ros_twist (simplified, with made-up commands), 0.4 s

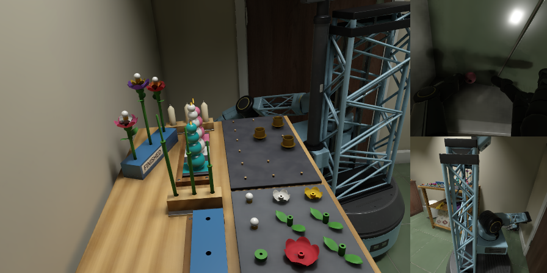R 643 655 29, 1 23 -97, -99 11 2, 59, tips 0 -44 176, 30 124 157, 0 38 177, -30 120 161. Base. Camera -1029 951 1252, 86 -24 -46, -32 -94 -10

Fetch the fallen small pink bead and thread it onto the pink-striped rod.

twist: {linear: {x: -0.011, y: 0.005, z: 0.000}, angular: {x: 0.00, y: 0.00, z: 0.00}}
gripper: {position: 0.062}
thumb: {thumb_x: 0.000, thumb_y: 0.000, thumb_z: 0.000}
index: {index_x: 0.000, index_y: 0.000, index_z: 0.000}
middle: {middle_x: 0.000, middle_y: 0.000, middle_z: 0.000}
ring: {ring_x: 0.000, ring_y: 0.000, ring_z: 0.000}
cmd_vel: {linear: {x: 0.000, y: 0.000}, angular: {z: 0.000}}
